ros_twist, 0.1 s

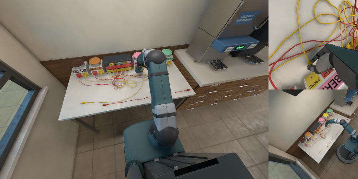R 724 -80 35, 48 -59 -65, 0 74 -67, 2, tips 16 35 124, 16 59 126, 7 45 62. Base. Head -12 55. Camera 11 158 733, 56 -12 -82, -21 -98 0

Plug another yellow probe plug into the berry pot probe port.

twist: {linear: {x: 0.060, y: -0.062, z: -0.001}, angular: {x: -0.09, y: 0.02, z: 0.18}}
gripper: {position: 0.000}
thumb: {thumb_x: 0.000, thumb_y: 0.000, thumb_z: 0.000}
index: {index_x: 0.000, index_y: 0.000, index_z: 0.000}
middle: {middle_x: 0.000, middle_y: 0.000, middle_z: 0.000}
cmd_vel: {linear: {x: 0.000, y: 0.000}, angular: {z: 0.00}}
head: {pan: 0.00, tilt: 0.00}
